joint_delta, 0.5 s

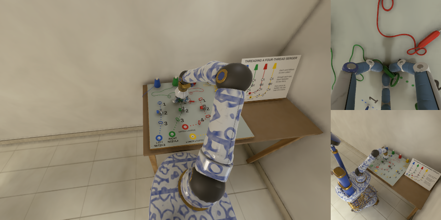R joints 27 41 33 96 -32 38 -161, 610 -32 782, 23 1 -97, -97 -2 -23, 17, tips 0 -16 132, 14 8 133, -14 8 133. Torso joints 412. Base. Head -7 51. Camera 15 142 1430, 62 -7 -78, -11 -99 0

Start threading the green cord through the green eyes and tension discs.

R500501500500500499500493t500503499i497498498m503499498 B500500500
